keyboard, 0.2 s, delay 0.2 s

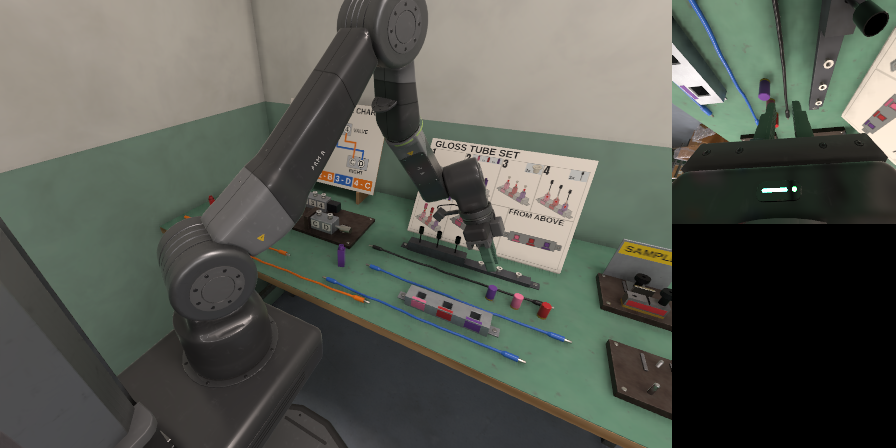R 364 482 561, 39 89 -24, 53 -1 85, 22. Base. Camera 562, -1 54 84, 100 2 0

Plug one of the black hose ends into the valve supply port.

> d20 f5 s11
